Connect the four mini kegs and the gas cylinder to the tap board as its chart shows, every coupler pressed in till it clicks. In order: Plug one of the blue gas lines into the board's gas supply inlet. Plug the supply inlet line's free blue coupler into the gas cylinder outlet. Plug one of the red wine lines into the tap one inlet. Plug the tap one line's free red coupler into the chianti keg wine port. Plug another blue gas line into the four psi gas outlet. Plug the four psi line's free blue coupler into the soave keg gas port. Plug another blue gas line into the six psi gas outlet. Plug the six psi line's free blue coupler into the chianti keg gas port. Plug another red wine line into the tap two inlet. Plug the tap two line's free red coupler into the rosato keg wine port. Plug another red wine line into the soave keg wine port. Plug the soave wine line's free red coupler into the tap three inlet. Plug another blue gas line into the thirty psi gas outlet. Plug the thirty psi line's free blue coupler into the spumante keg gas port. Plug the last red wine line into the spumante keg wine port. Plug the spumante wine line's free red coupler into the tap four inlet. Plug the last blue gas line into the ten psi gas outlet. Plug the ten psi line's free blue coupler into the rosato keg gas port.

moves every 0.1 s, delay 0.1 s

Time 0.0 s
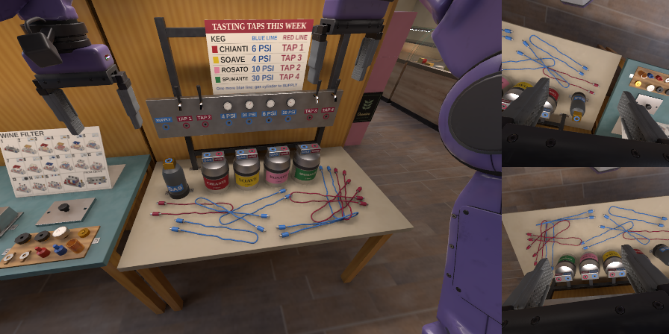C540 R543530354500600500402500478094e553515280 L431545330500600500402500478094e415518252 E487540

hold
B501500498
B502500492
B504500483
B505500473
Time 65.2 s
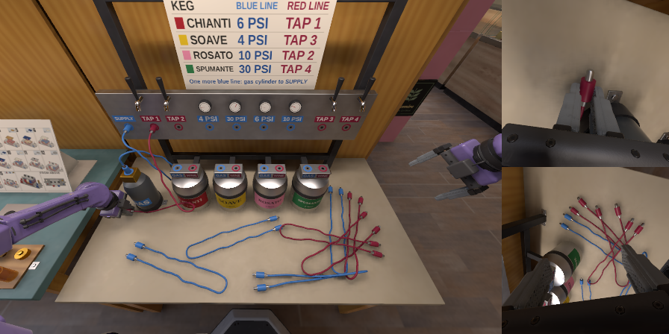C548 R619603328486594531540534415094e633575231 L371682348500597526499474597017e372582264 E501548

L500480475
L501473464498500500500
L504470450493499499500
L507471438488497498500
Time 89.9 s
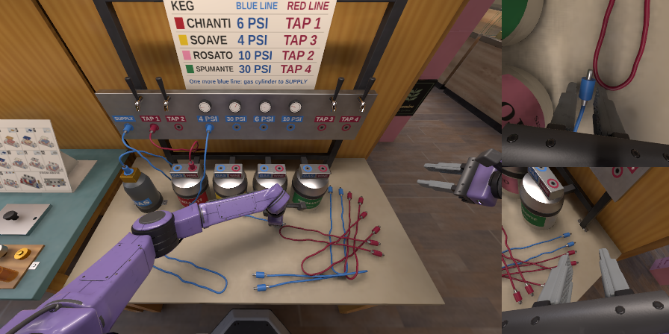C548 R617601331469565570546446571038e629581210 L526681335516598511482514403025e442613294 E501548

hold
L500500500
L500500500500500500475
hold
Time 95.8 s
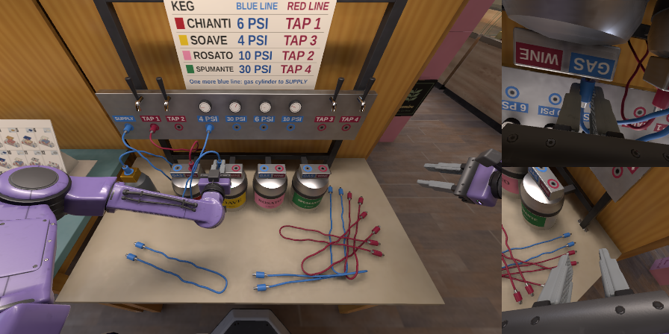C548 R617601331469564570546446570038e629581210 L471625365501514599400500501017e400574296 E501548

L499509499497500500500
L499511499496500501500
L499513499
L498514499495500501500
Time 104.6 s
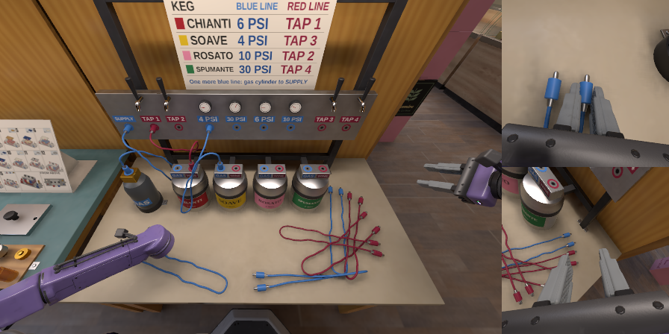C548 R617601331469565570546446571038e629581210 L396677312436574523534500594017e373605249 E501548

L530451499499506496500
L540446498499508495500
L546443498498510496500
L549444497498510496500e506498523
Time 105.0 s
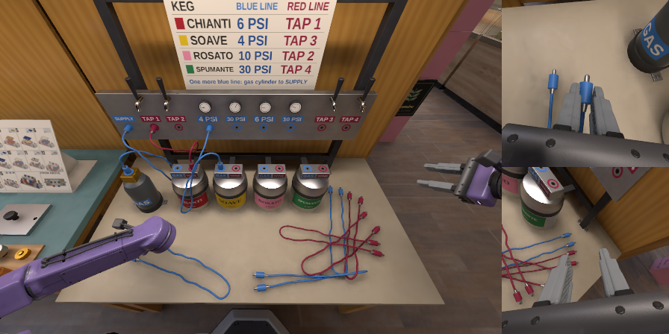C548 R617601331469564570546446570038e629581210 L410657312443577528543498590017e371599252 E501548

L551445497498511497500e509498531
L551447497498511497500
L549451497498511498500
L546456498498510498500
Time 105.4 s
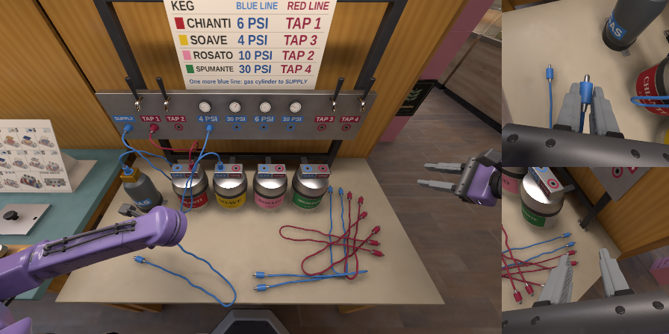C548 R617601331469565570546446570038e629581210 L428637310450580534555498584017e375596265 E501548

L546457498498510498500
L549454499498511499500
L554452500498513499500
L557451501497514500500
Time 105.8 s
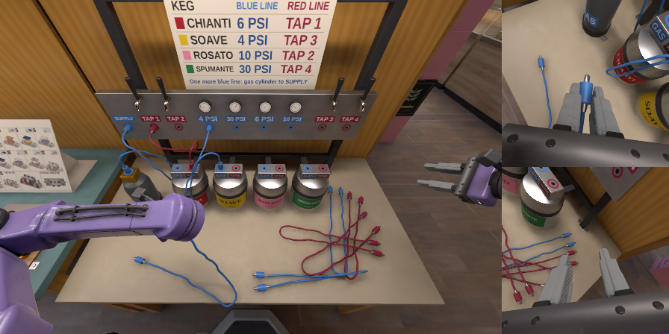C548 R617601331469565570546446570038e629581210 L445621310457581539566499575017e385579284 E501548

L560453503497516500500e547452538
L561455506498518500500e550452530
L563458510499520500500e549454522
L564461515500521501500e548457516
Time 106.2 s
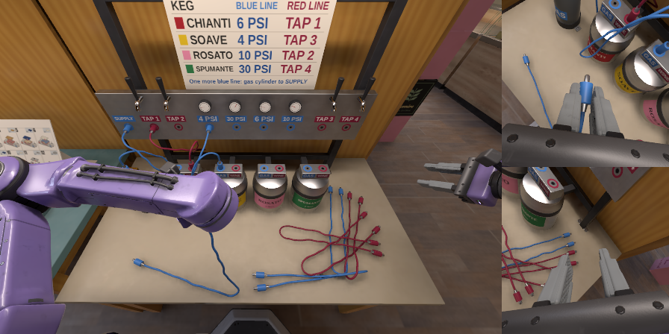C548 R617601331469565570546446570038e629581210 L467605312465582545580502560017e403562296 E501548

L564467522501522501500e545465511
L563474530502524501500
L560483540504525500500
L556490548506525500500
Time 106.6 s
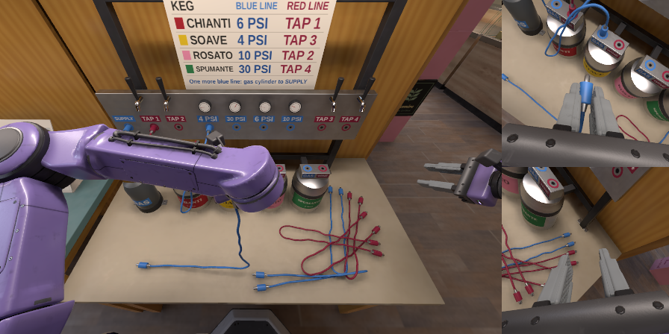C548 R617601331469564570546446570038e629581210 L489595322477580555594503535017e418552300 E501548

L550497557508524500500
L544502562509523499500
L537508567509520499500
L530512569509517498500
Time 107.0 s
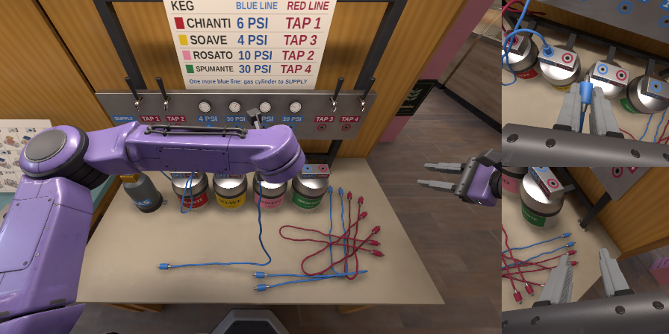C548 R617601331469565570546446570038e629581210 L504595340491575565599502511017e424557303 E501548

L519517571507511498500
L511520571
L504520565
L502518556
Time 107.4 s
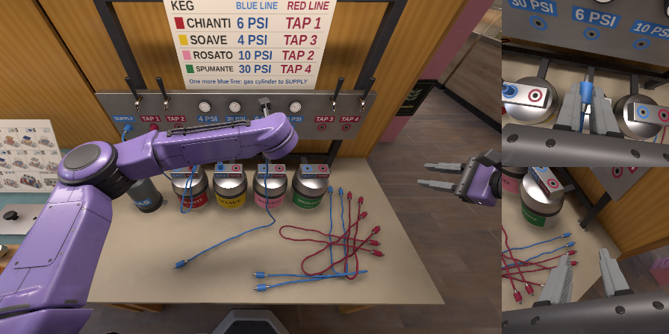C548 R617601331469565570546446570038e629581210 L511601365500571570600500499017e429567305 E501548

L501514543
L500509532
L500505518
hold
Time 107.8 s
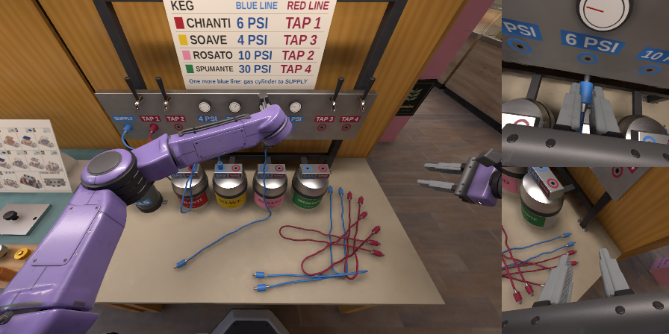C548 R617601331469565570546446570038e629581210 L511605380501571571600500499017e434572306 E501548

L500501502
hold
hold
L499500506498500500500
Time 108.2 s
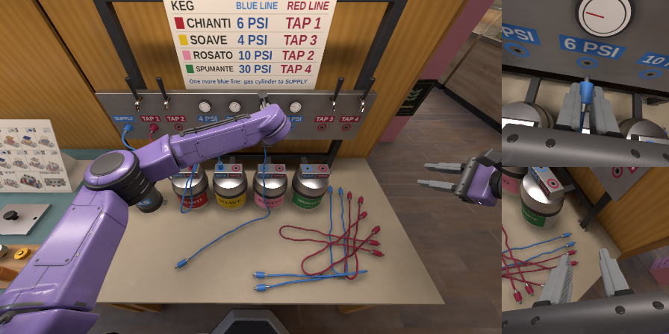C548 R617601331469564570546446570038e629581210 L511606381501570571600500499017e435573306 E501548

L498499511496500500500
L498499513
L499499511
L499500508
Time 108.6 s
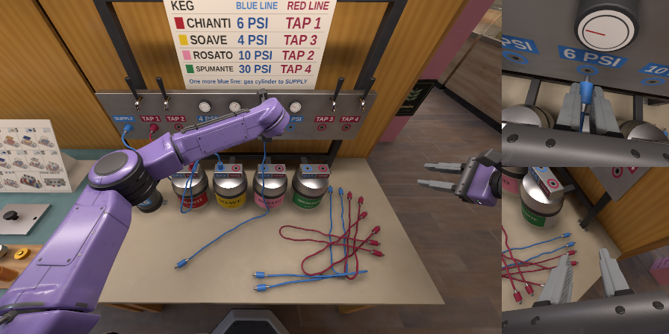C548 R617601331469565570546446570038e629581210 L510606385501573568600500499017e437573306 E501548

L500500506
L500500505
L500500505
hold
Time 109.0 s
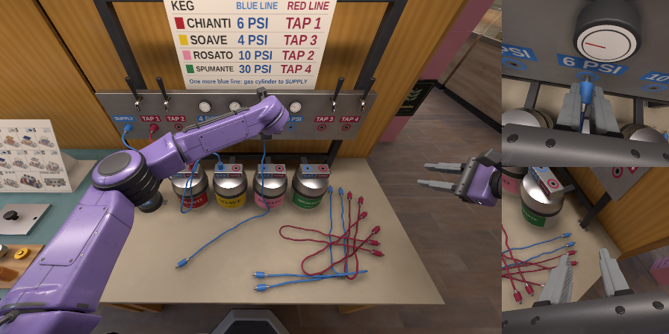C548 R617601331469564570546446570038e629581210 L510606387501573568600500499017e439573306 E501548

L500500504
hold
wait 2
L499500505
L499500507501499500500
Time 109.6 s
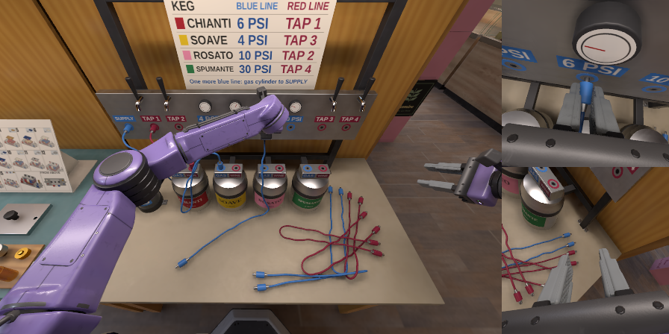C548 R617601331469564570546446570038e629581210 L510606388501573568600500499017e439573306 E501548

L498500508
L498501508
L497501510502500500500
L497501512
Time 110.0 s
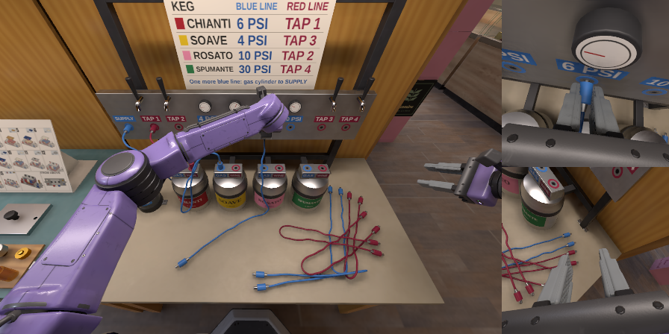C548 R617601331469564570546446570038e629581211 L510606389500574568600500500017e440573307 E501548

L496501513503500500500
L496502514503499500500
hold
hold
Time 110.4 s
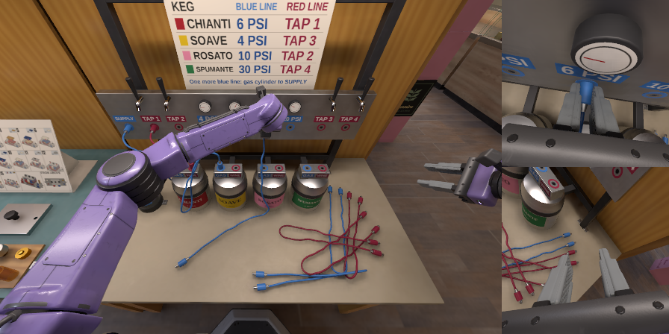C548 R617601331469564570546446570038e629581211 L510606391501573569600500499017e440574307 E501548

L498501507501499500500
L499500503500500500500e500501501
L500500502e500502501
L500500502500500500500e501502500
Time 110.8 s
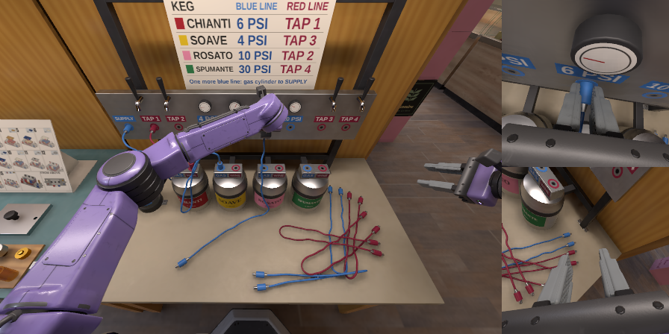C548 R617601331469564570546446570038e629581210 L510606390501573568600500499017e440574306 E501548

L499500502e501501500
hold
hold
L500500501500500500500
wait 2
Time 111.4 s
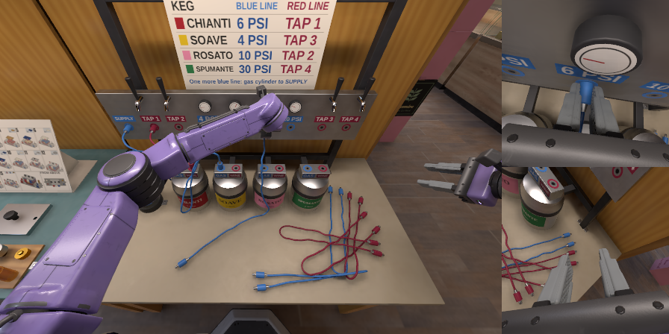C548 R617601331469564570546446570038e629581210 L510606390501573568600500499017e441574306 E501548

hold
L500500500
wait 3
L500500500500500500521
hold
hold
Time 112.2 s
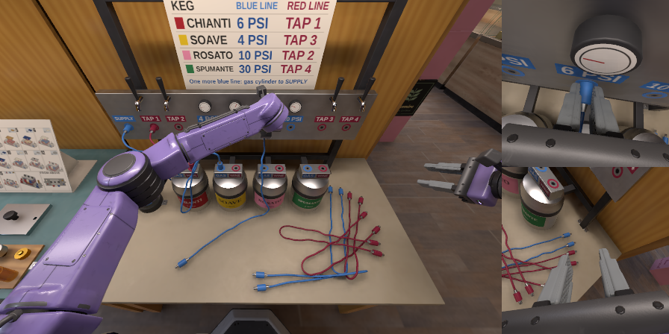C548 R617601331469564570546446570038e629581210 L510606389501573568600500499036e441574306 E501548

hold
hold
L499496497
L498491492
L496483481499499498500
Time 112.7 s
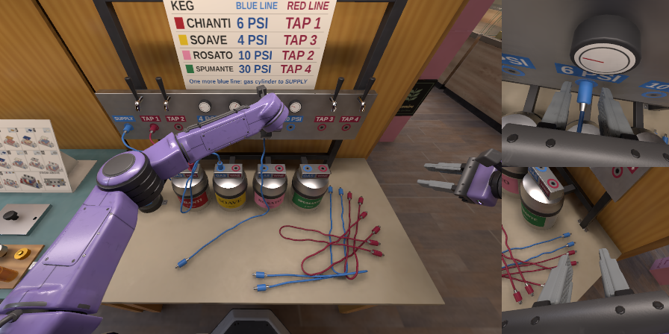C548 R617601331469565570546446571038e629581210 L510605389501573568600500499038e440574306 E501548

L493477470497497496500
L488474458493492491500
L482474448488488486500
L476478442485483483500
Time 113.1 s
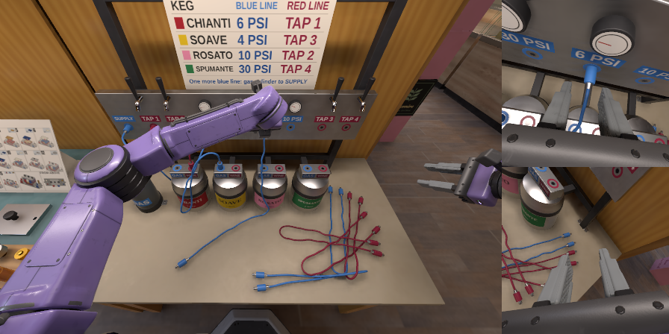C548 R617601331469564570546446571038e629581210 L507597377502576565600493505038e433570306 E501548

L472484441483480482500
L469491443482477482500
L468497445482476483500
L467502447482474485500
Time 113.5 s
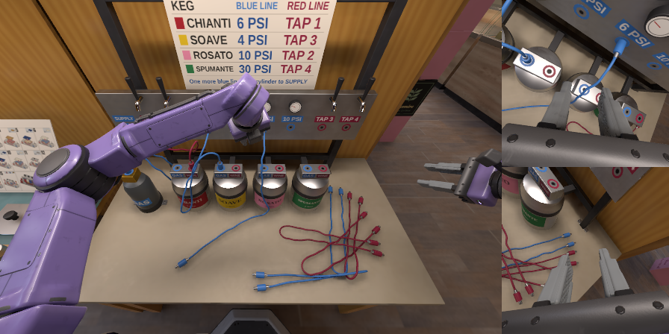C548 R617601331469564570546446571038e629581210 L496592354508587548589472536038e416568302 E501548

L466507448483473486500e468515489
L465512450483471488500e467518487
L464517452483470490500e469521485
L464521454484469492500
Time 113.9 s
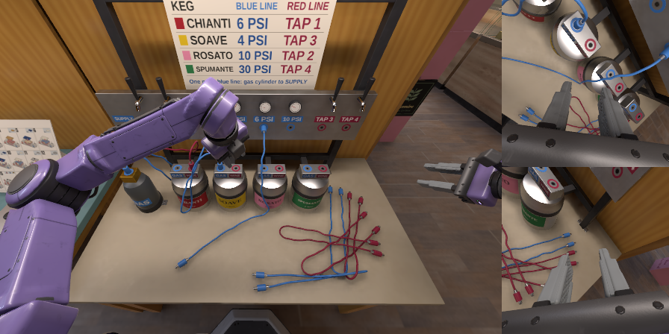C548 R617601331469564570546446571038e629581210 L485594338509593535569469565038e406573299 E501548

L465525456484469493500
L465529459485468495500
L465534461486468497500
L465539464487468500500
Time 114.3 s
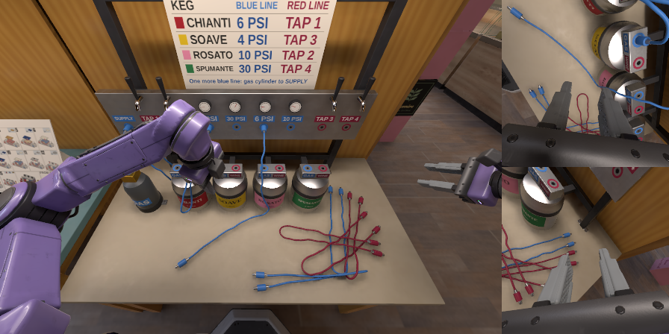C548 R617601331469564570546446571038e629581210 L473603323507598520536479591038e395581292 E501548

L466543467487468502500
L467547470488468504500
L469551472488469505500
L470555476490470508500
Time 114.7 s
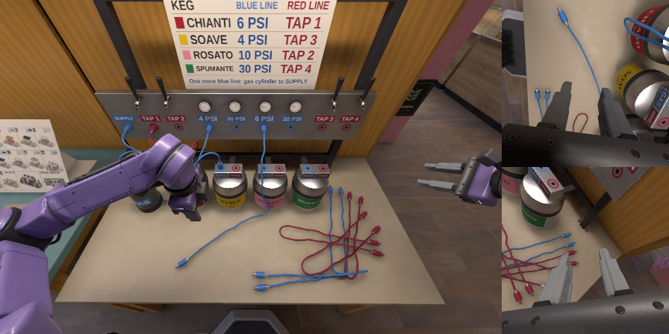C548 R617601331469564570546446571038e629581210 L459622310498600505492495600038e384591281 E501548

L472557479490471510500
L474560483491473513500
L476562486492475514500
L479560490494478515500
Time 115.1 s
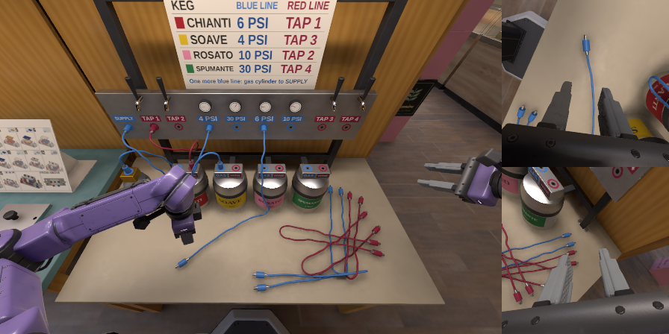C548 R617601331469564570546446571038e629581210 L451640304487599492462502593038e382596275 E501548

L483555493495483513500e508521496
L489546496497489510500
L493536498
L496523499
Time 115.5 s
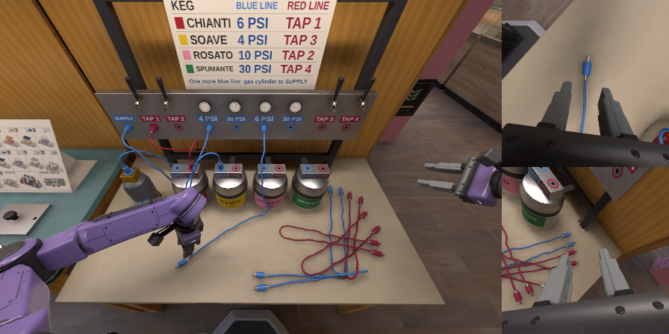C548 R617601331469565570546446571038e629581210 L445661301474595482444500583038e384605273 E501548

L499511500
L500503500
hold
hold
L497506499
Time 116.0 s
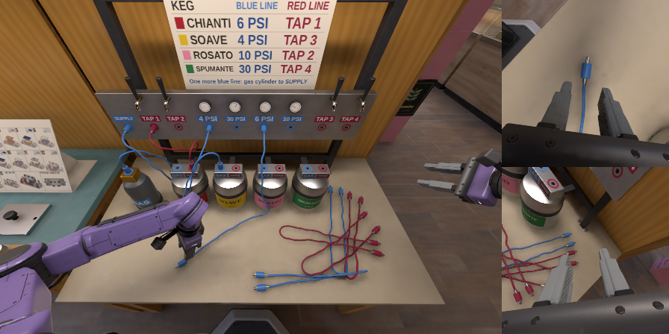C548 R617601331469565570546446571038e629581210 L444664301474595483444500583038e384606272 E501548

L494513496500499500500
L491523494500498499500
L490529493500497499500
L491532494500497499500
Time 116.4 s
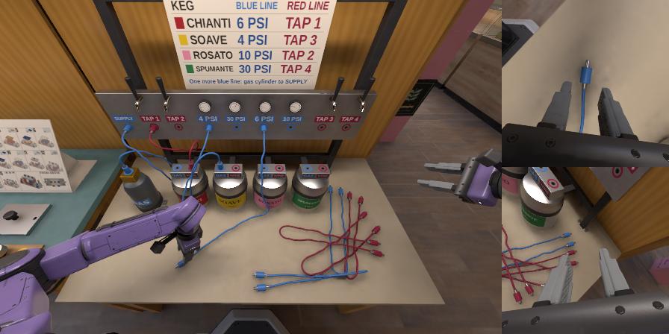C548 R617601331469564570546446571038e629581210 L442671300475595482442500582038e383608268 E501548

L493529495
L496522497
L498516498
L499511499
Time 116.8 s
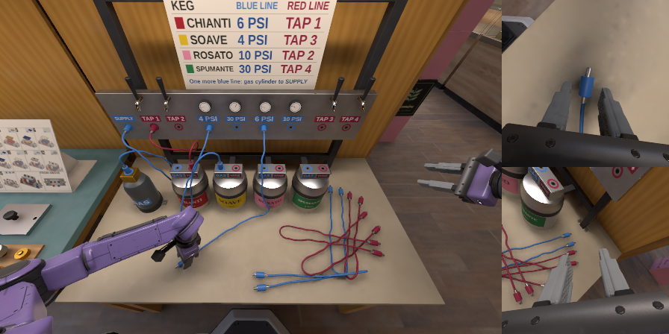C548 R617601331469565570546446571038e629581210 L440680298476595481441501581038e383611265 E501548

L500508500
L500504500
hold
hold
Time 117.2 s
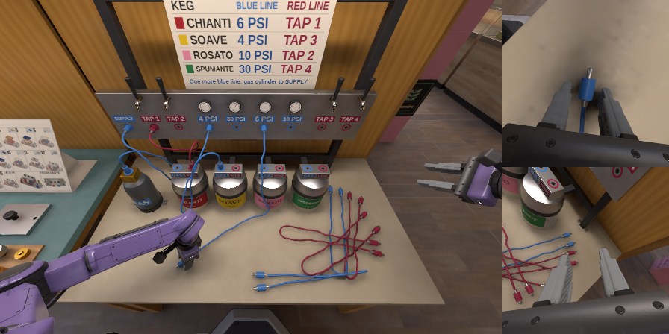C548 R617601331469565570546446571038e629581210 L440682298476595482441501581038e384612265 E501548

L500500500500499500462
hold
hold
hold
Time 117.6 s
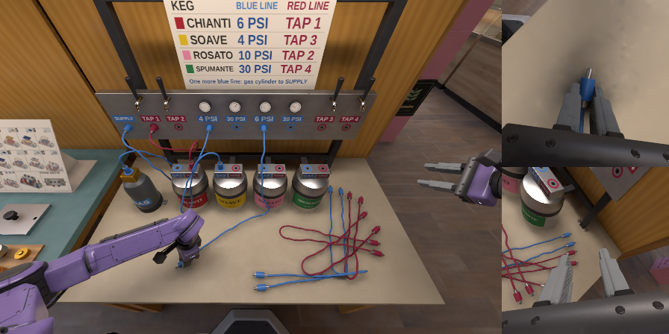C548 R617601331469564570546446570038e629581210 L440682298476595481440501580017e384612265 E501548

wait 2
L499492500
L498483500
L496469499
L494458496
L489445491498500498500
